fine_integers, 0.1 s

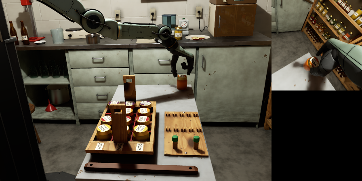R 623 542 90, -1 0 -100, 73 69 -1, 37, tips 20 17 149, 19 95 150, 8 53 89, -13 48 80. Base. Camera 952 -715 531, -40 83 -38, 91 42 -5
62265,54215,8956,-12425,-28793,75,3744,1973,1727,14851,1948,9486,15003,829,5277,8938,-1333,4844,7970,0,0,0

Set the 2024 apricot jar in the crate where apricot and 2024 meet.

62273,54233,7535,-12424,-28805,57,3175,1973,2227,14851,1948,8986,15003,831,5199,8886,-1330,4843,7980,1,0,-1
